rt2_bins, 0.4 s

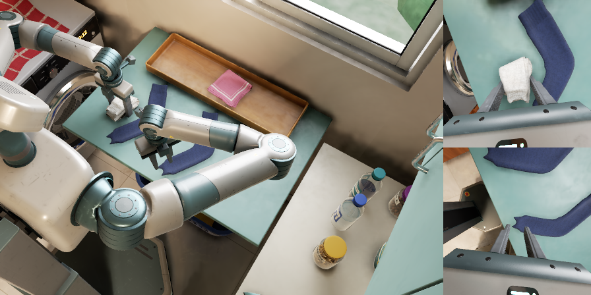R 359 -111 929, 1 -1 -100, 88 -48 2, 39. L 474 157 872, 0 0 -100, -4 -100 0, 67. Base. Camera -98 -544 2205, 42 21 -88, 53 -85 5

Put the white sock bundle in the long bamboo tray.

0 128 128 128 128 128 128 178 128 128 128 128 128 128 161 128 128 128
